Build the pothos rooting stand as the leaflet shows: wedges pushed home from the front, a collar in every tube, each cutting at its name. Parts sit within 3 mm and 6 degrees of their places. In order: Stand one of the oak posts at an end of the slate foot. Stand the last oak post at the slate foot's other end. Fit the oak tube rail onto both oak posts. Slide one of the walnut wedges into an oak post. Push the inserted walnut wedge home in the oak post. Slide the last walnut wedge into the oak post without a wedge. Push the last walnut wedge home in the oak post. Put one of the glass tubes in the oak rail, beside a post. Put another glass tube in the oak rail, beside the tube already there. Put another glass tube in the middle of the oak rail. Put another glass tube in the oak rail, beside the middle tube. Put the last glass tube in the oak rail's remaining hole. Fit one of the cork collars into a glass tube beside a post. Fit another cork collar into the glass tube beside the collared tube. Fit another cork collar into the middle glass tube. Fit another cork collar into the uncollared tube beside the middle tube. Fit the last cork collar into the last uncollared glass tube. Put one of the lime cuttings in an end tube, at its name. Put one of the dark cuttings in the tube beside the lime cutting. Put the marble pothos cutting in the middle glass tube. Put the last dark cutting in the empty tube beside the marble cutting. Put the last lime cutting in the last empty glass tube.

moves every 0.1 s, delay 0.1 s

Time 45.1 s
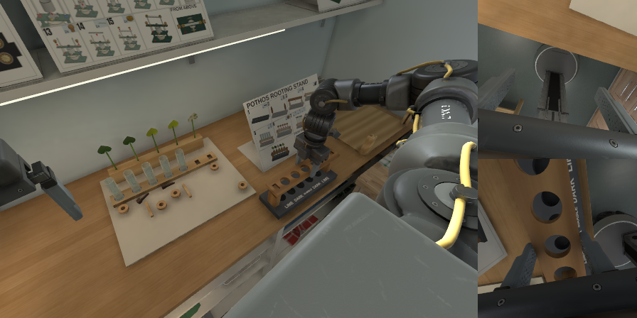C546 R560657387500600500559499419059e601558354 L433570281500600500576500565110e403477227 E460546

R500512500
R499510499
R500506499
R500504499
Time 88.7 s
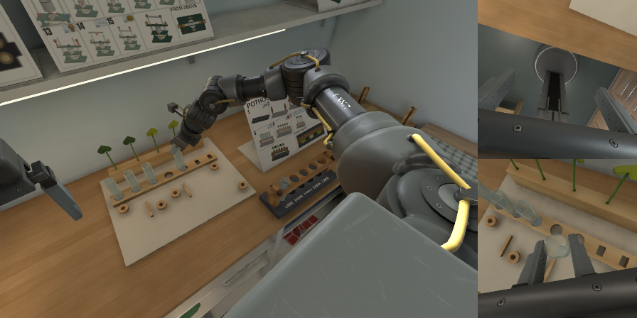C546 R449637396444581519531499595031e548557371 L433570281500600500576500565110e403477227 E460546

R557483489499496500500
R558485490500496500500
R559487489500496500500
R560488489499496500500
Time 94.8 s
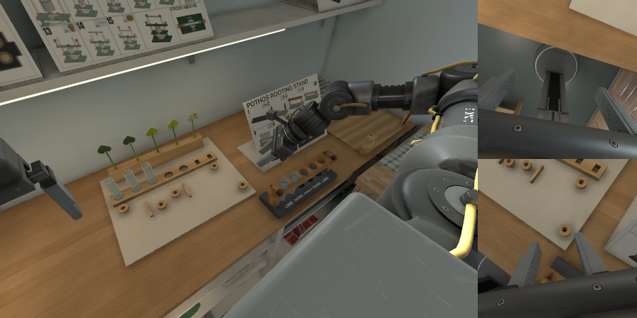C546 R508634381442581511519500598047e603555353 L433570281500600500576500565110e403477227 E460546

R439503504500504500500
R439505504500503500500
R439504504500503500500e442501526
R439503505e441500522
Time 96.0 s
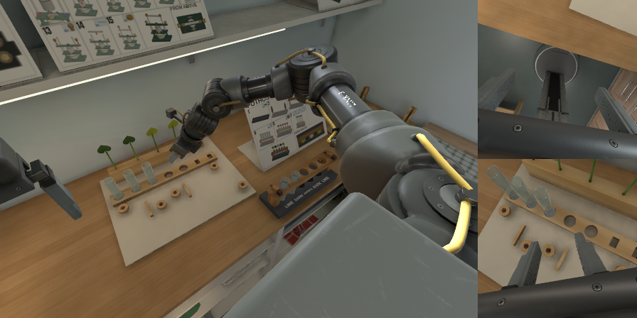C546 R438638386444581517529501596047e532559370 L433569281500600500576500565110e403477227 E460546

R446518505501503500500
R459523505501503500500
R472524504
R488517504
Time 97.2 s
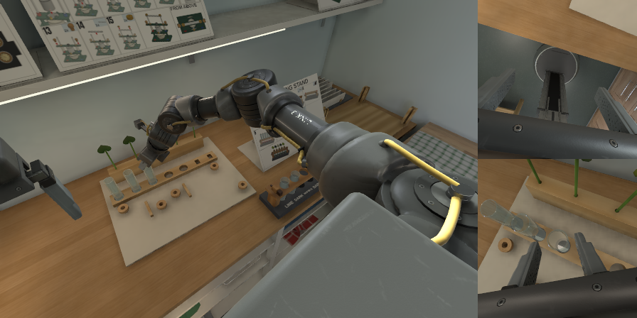C546 R416651389445581519533500594047e509570362 L433569281500600500576500565110e403477227 E460546

R495515502
R496509501
R499504501
R500501500
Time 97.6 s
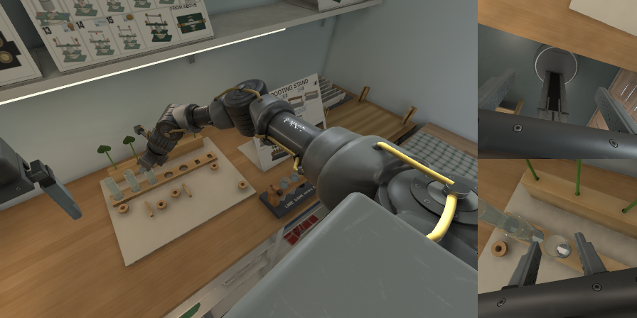C546 R414656390445581519533500594047e507573360 L433569281500600500576500565110e403477227 E460546

R500500500
R500500500500500500475
hold
hold
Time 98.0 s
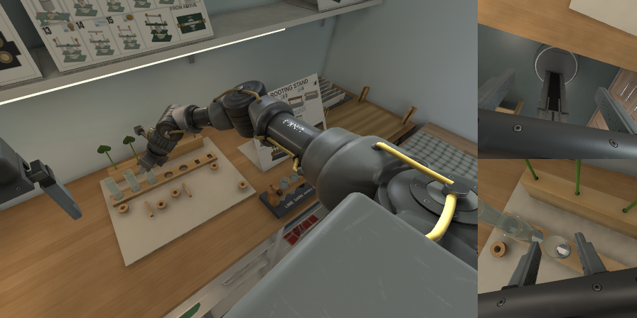C546 R414656390445581519533500594043e506573360 L433569281500600500576500565110e403477227 E460546

hold
hold
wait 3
R500488499
R502476499
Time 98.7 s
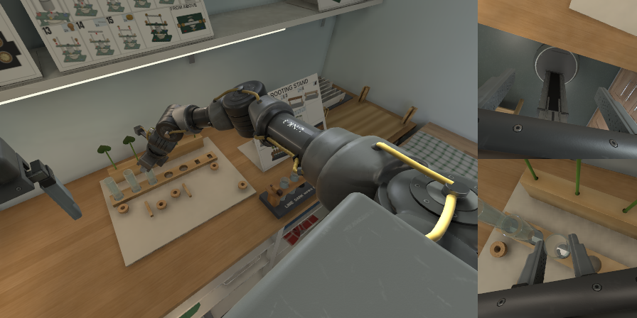C546 R414655390445581519533500594031e507572360 L433569281500600500576500565110e403477227 E460546

R511468500
R524469499500499500500e528475516
R538471499e542475519
R549473499500498500500e554476518
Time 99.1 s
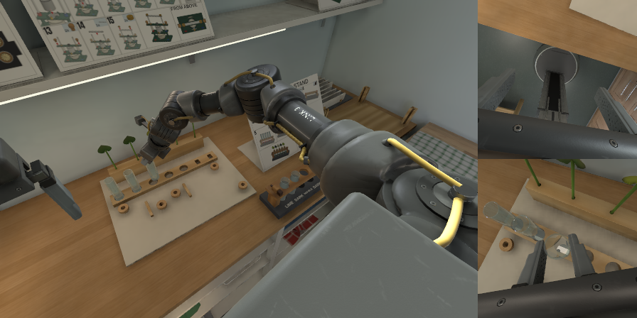C546 R422643390444581520532499595031e518563366 L433570281500600500576500565110e403477227 E460546

R556477498499497500500e560481516 Le500499501
R557479499e561482512
R559485498499497500500 Le501503499
R558484498500497500500
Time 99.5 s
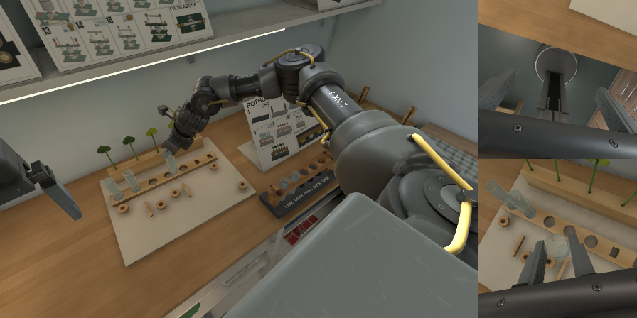C546 R447633389443581517529500596031e541556371 L433569281500600500576500565110e403477226 E460546

R558485498500496500500
R560490498499496500500
R560490499499496500500
R560491499499496500500
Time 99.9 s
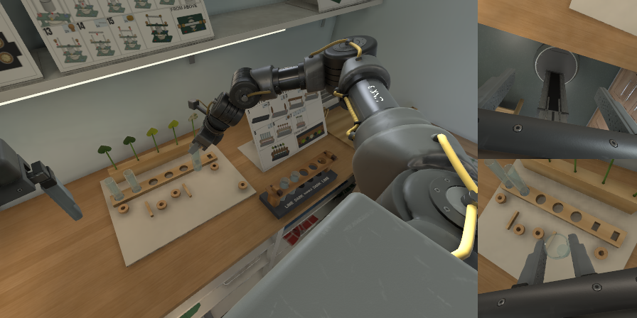C546 R467630389443581515525500597031e565552370 L433570281500600500576500565110e403477227 E460546

R560491499500496499500
R560491499500496500500
R559491498500496500500
R559490498500496500500
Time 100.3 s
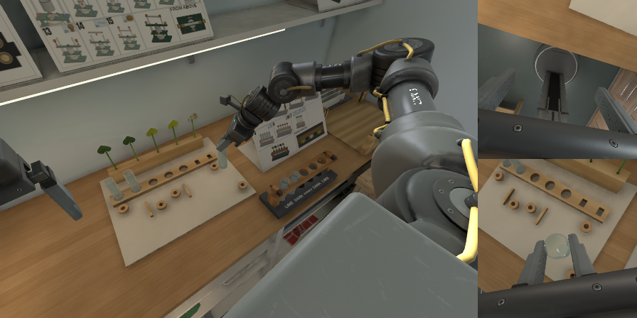C546 R491626389442581512520500598031e588552362 L433570281500600500576500565110e403477227 E460546

R558489498500495500500
R560489498499496499500
R560489498499496500500
R559490498500496500500
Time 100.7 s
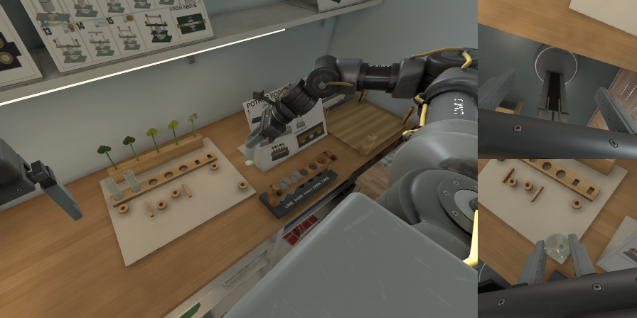C546 R517622388442581508514500599031e607552351 L433570281500600500576500565110e403477227 E460546

R560493498500496500500
R560496498500497499500
R560501498499497499500
R560505499500497500500
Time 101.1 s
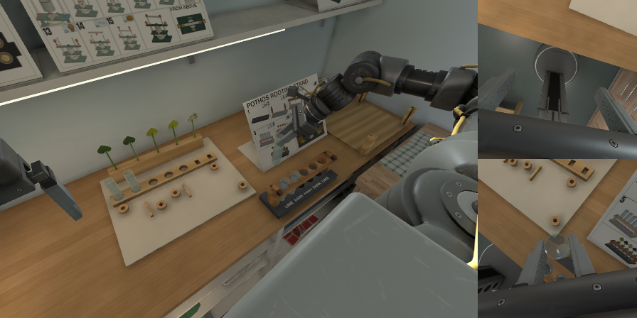C546 R537620387442581506510500600031e620555338 L433570281500600500576500565110e403477227 E460546

R556512499e520507475
R550519499500498500500e514507480
R534524499e507505490
R519526500
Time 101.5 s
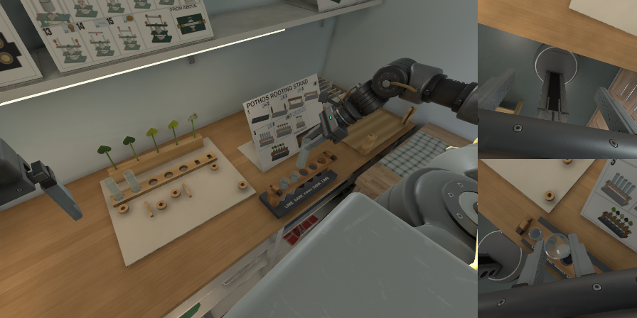C546 R557627387441581504507500600031e626557330 L433570281500600500576500565110e403477227 E460546

R507517500
R502507500
hold
hold
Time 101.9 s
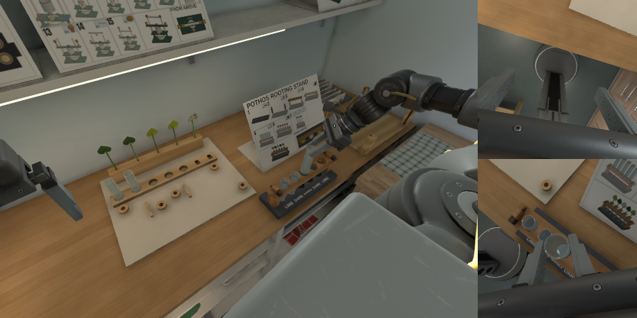C546 R559632387441581504507500600031e626558329 L433570281500600500576500565110e403477227 E460546

hold
R500502499
R499504500501500499500
R499508500
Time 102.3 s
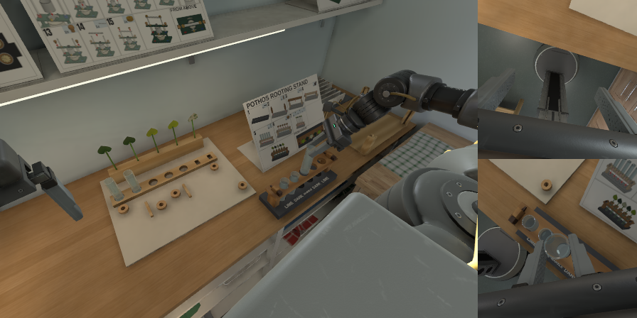C546 R559633387442581504507500600031e626558330 L433570281500600500576500565110e403477227 E460546

R499511500
R500520500
R500527499
R500531500
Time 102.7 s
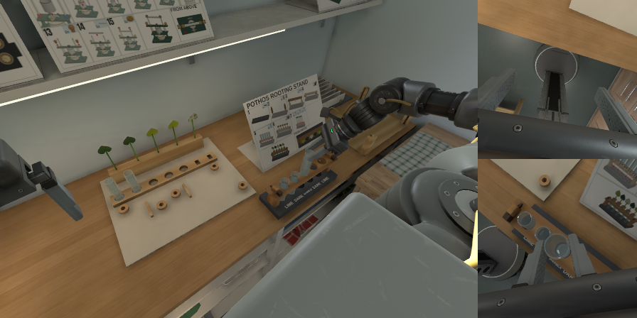C546 R559640387442581504507499600031e625558332 L433570281500600500576500565110e403477227 E460546

R501531500
R501526500
R500520499
R500513499
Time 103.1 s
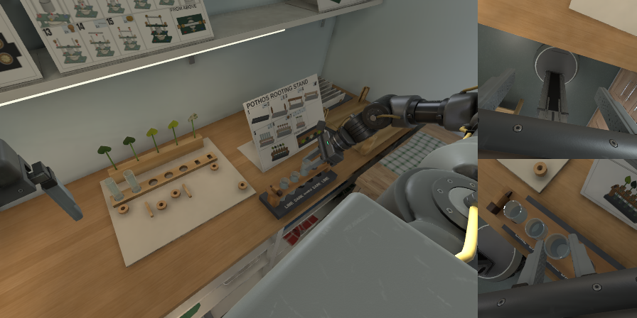C546 R559651387442581505507499600031e622557335 L433570281500600500576500565110e403477227 E460546

R500510499
hold
R500502500
hold
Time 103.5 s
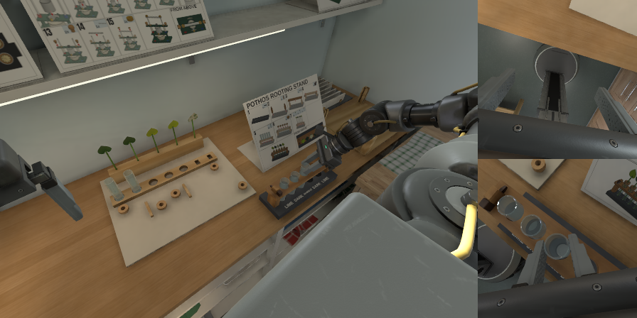C546 R559654387442581505507499600031e620558337 L433570281500600500576500565110e403477227 E460546

hold
hold
R500504500
R500508500
R499509500
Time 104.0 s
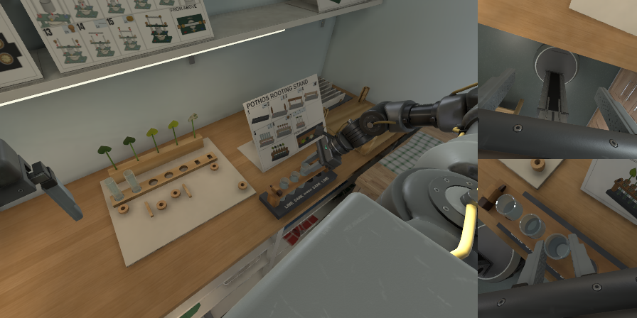C546 R559656387442581505507499600031e620558338 L433570281500600500576500565110e403477227 E460546

R499507500
R499504500
R500501500500500500513
hold
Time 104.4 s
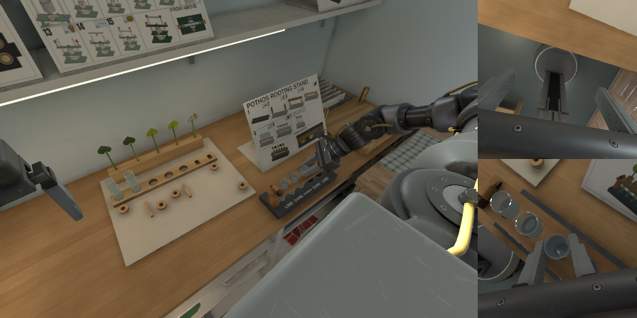C546 R558657387442581505507499600031e619558339 L433570281500600500576500565110e403477227 E460546

hold
hold
R501498500
R505489499
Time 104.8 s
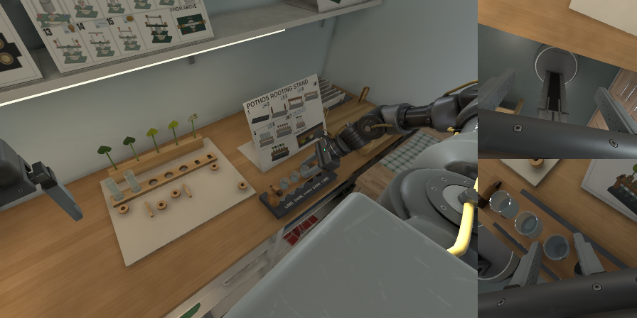C546 R559657387442581505507499600044e619558339 L433570281500600500576500565110e403477227 E460546

R508479498
R504473498e512494486
R495473498500500500503
R478474497499501500500
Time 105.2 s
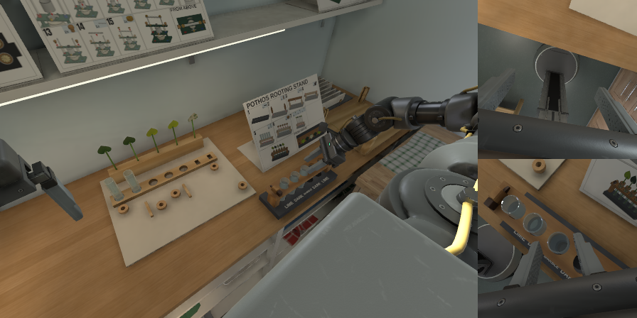C546 R560648387442581505507499600044e623556334 L433570281500600500576500565110e403477227 E460546

R461473497
R449475497500501500500
R444478497500501500500
R442482496500502500500
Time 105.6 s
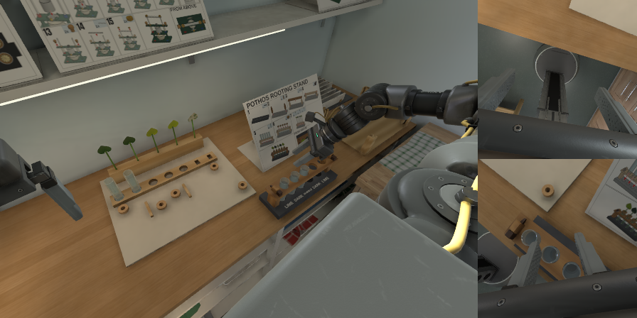C546 R542638385442581506509499600047e620555337 L433570281500600500576500565110e403477227 E460546

R441485496500502500500
R440488496500502500500
R439492497500503500500
R439496497500503500500
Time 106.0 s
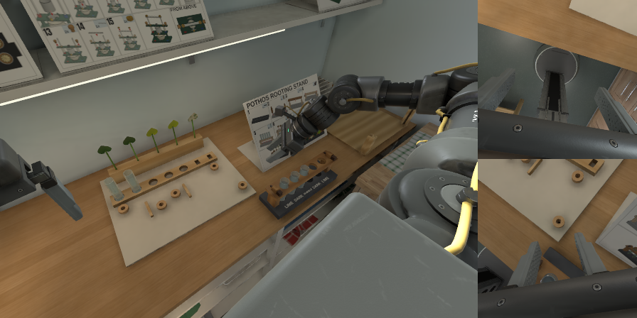C546 R515633384443582508513499599047e609555349 L433570281500600500576500565110e403477227 E460546

R439499497500503501500e458499533
R438502497500503501500
R439503498500504500500
R439505498500504500500
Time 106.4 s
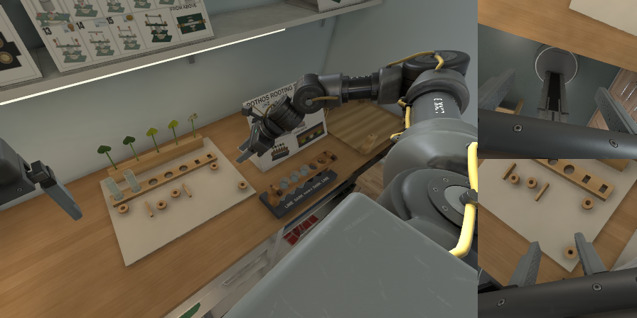C546 R491633383443581510517500599047e591555361 L433570281500600500576500565110e403477227 E460546

R439505498500504500500
R439505498500505501500
R440502498501505501500
R439502497501505500500
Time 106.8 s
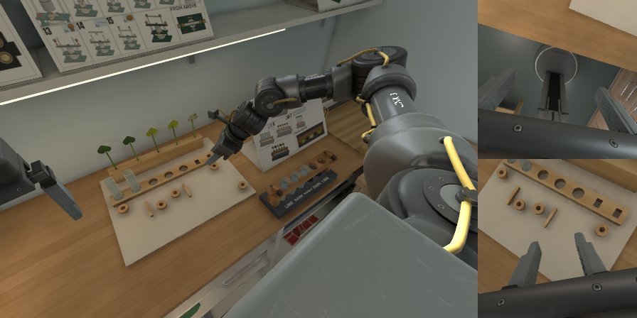C546 R467635382443581514523500597047e568557369 L433570281500600500576500565110e403477227 E460546

R440501497500505500500e438500509
R439501497500504500500
R439501497500504500500
R439503497500504500500
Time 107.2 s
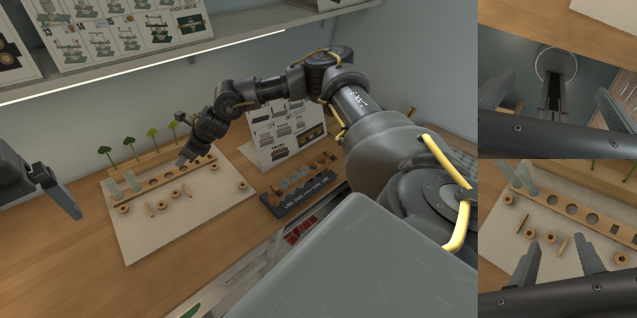C546 R446637381444581516528500596047e544558371 L433570281500600500576500565110e403477227 E460546

R440503497
R440505497501502500500
R441508497501502500500
R443513498501502501500
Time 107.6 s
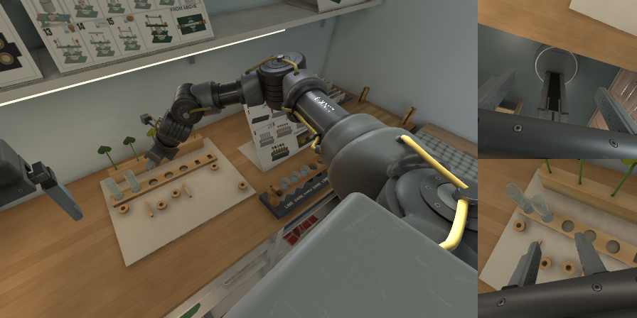C546 R422639379445581518532500595047e519561367 L433570281500600500576500565110e403477227 E460546

R446518499
R458523501
R472524502500501500500
R488516503
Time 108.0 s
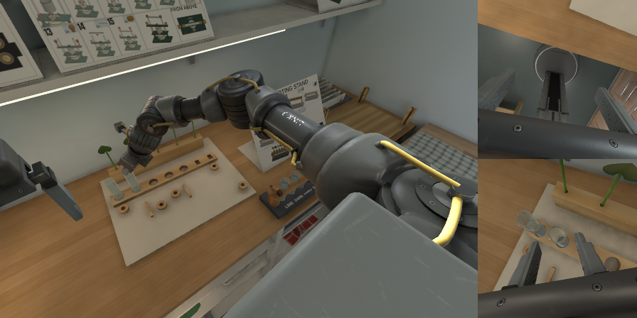C546 R405647379445581519533500594047e501568358 L434570281500600500576500565110e403477227 E460546

R497506502
hold
hold
hold
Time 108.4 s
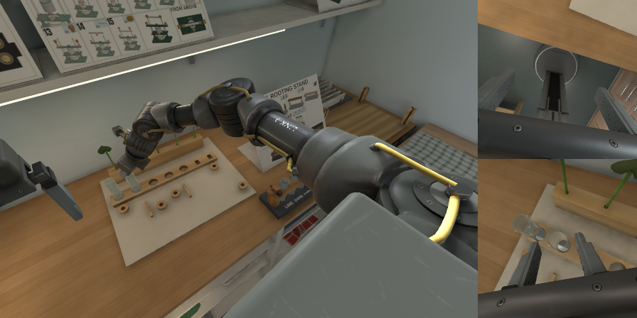C546 R403649379445581519533500594047e499570357 L433570281500600500576500565110e403477227 E460546

hold
R496508501501500500500
R493515502
R492519501
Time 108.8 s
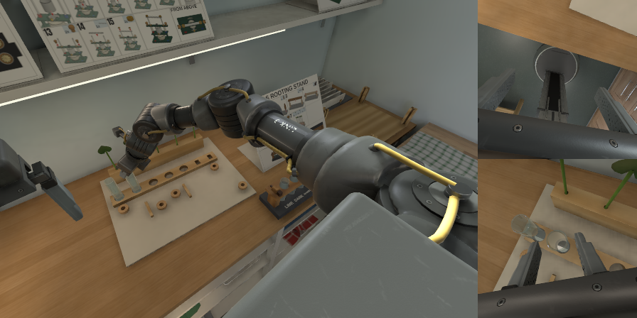C546 R402652380445581520533500594047e497572355 L433570281500600500576500565110e403477227 E460546

R493516502
R496512502
R497506501
R499503500
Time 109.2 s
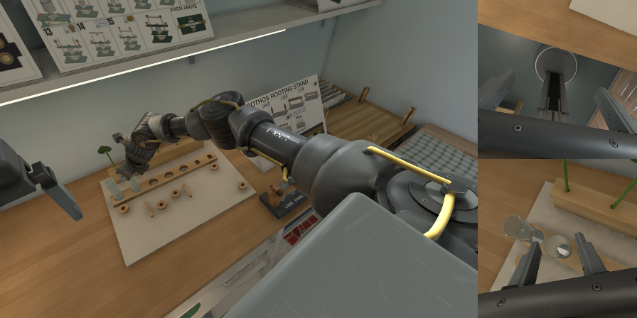C546 R400657381445581520533500594047e494575352 L433570281500600500576500565110e403477227 E460546

hold
hold
R500500500500500500475
hold
hold
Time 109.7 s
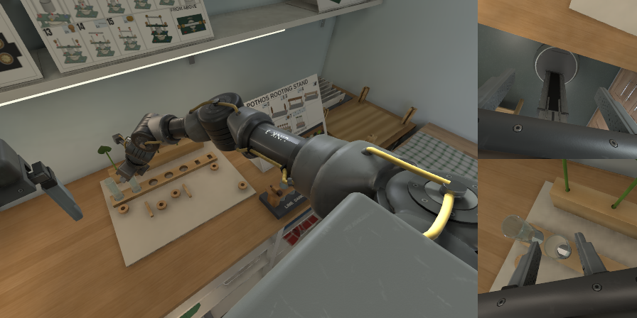C546 R400657381445581520533500594040e494575351 L433570281500600500576500565110e403477227 E460546

hold
hold
hold
R500488500
R502476500
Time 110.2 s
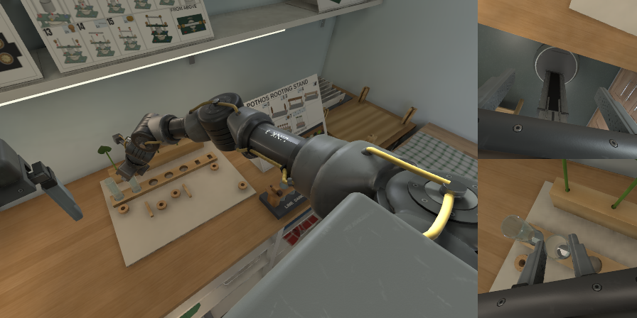C546 R400656380445581520533500594031e494575352 L433570281500600500576500565110e403477227 E460546

R511468501
R524468501500499500500
R539470503
R550473504500498500500e554476529
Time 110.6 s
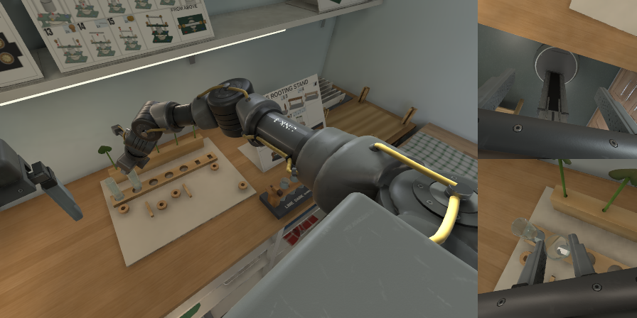C546 R408644381445581520533499594031e506566361 L434570281500600500576500565110e403477227 E460546

R555478505499498500500e557479525
R558481505499498500500e560481521
R558483505499498500500
R559486503500497500500
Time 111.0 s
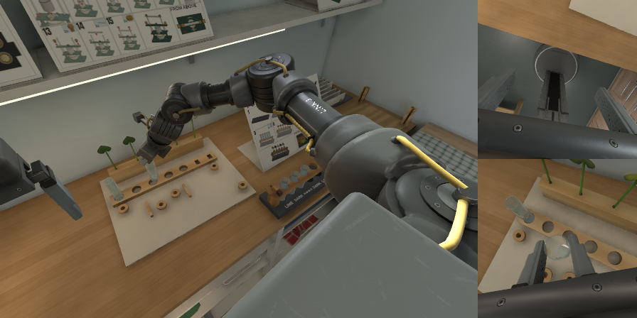C546 R427636383444580519531500595031e528558369 L433570281500600500576500565110e403477227 E460546

R559486504500497500500
R559489504499497500500
R559490505499497499500
R560491504499496499500
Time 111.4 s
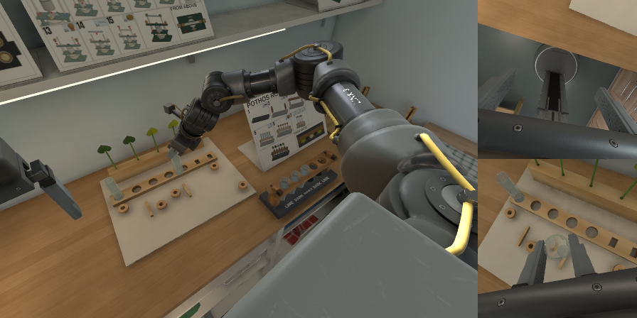C546 R453630385443581516527500596031e552555371 L433569281500600500576500565110e403477227 E460546

R560492504500496500500
R561493504500496500500
R559493504500496500500e557495485
R560493504499496500500e556494482
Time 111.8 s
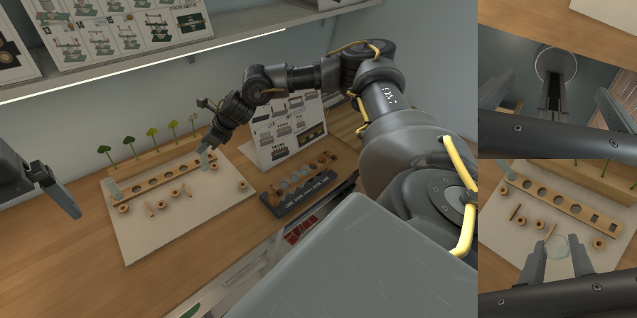C546 R477627387442581513522499598031e576553367 L433570281500600500576500565110e403477227 E460546

R559493504499496500500
R559493505500496500500
R559492504500496499500
R559491504500496500500
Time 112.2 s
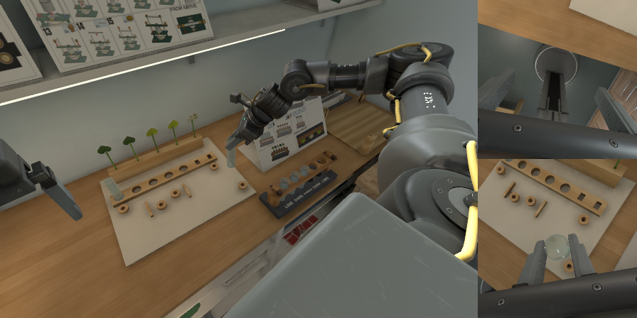C546 R498625389442581510517500599031e596553358 L433570281500600500576500565110e403477227 E460546

R559491504500496500500
R560492505500497500500
R559493505500497499500
R559495505499497499500
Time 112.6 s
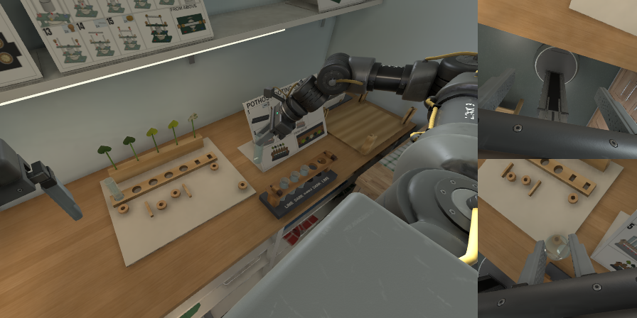C546 R521622391441581508512500599031e612553346 L433570281500600500576500565110e403477227 E460546

R559496505
R560499504500498500500
R560502504500498500500
R559505504500498500500e514505481
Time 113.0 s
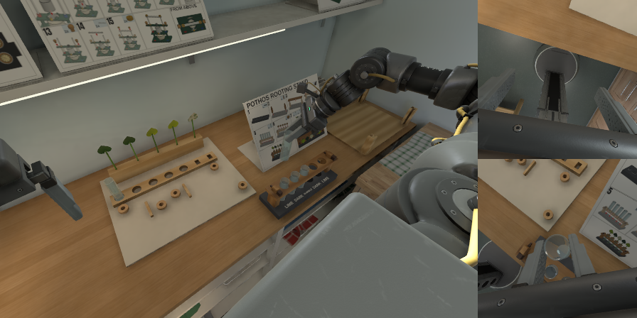C546 R548621393441581505509500600031e621554336 L433570281500600500576500565110e403477227 E460546

R555512505e511505488
R548519504500499500500e507505492
R533525502500499499500
R518526502
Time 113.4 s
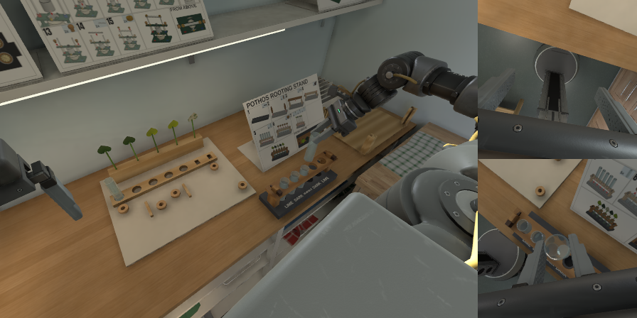C546 R567627395441581504507500600031e624556332 L433570281500600500576500565110e403477227 E460546

R507518500
hold
hold
hold
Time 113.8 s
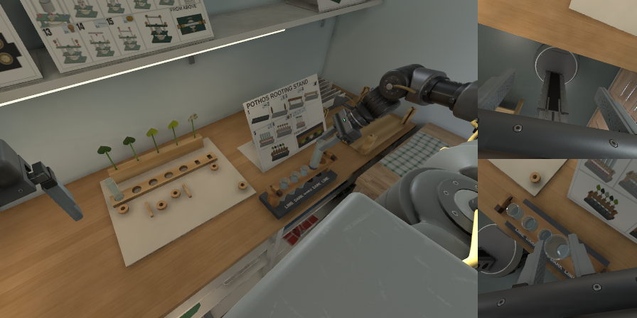C546 R569632395441581504507500600031e624557332 L433570281500600500576500565110e403477227 E460546

R500499500
R500501500
R499502500
R498505500
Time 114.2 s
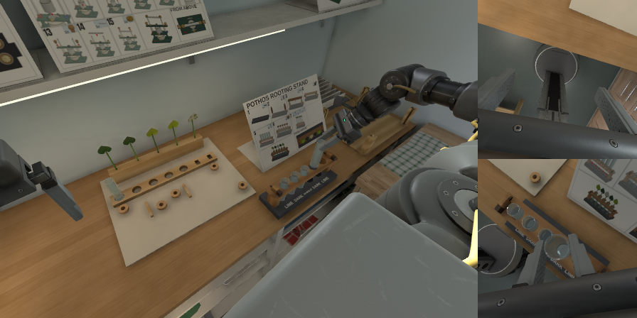C546 R569632395442581504507500600031e624557333 L433570281500600500576500565110e403477227 E460546

R499508500
R500516499
R500524499
R500529500
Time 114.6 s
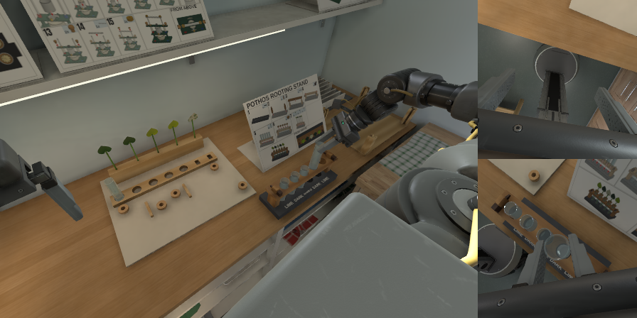C546 R568637395442581504507500600031e623557334 L433570281500600500576500565110e403477227 E460546

R500531500
R500528500
R501523499
R500516499
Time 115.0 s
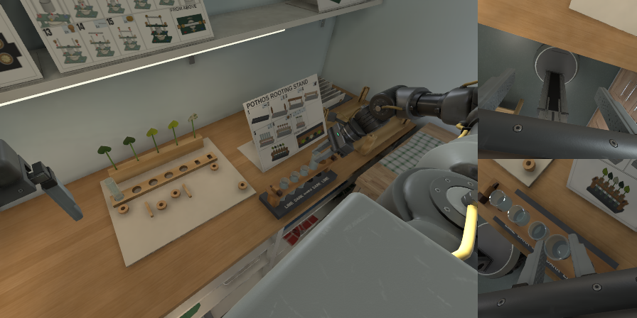C546 R568649395441581504507500600031e620557338 L433570281500600500576500565110e403477227 E460546

R500512499
R500508500
hold
hold
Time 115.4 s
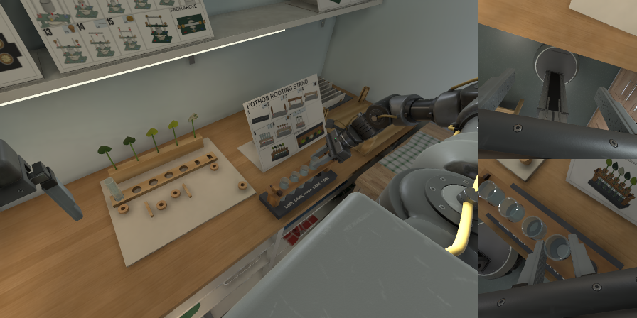C546 R568654395441581504507500600031e618557339 L433570281500600500576500565110e403477227 E460546

hold
hold
R500504499
R500508500
R500510500
